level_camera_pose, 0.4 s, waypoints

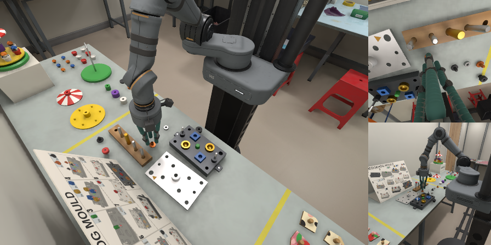R -111 613 408, 0 100 0, -98 0 22, 25. Base. Camera 657, 3 78 63, 100 -3 0
R472653352500600500402500522025 B500500500

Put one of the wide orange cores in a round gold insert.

R472658352500600500402500522000
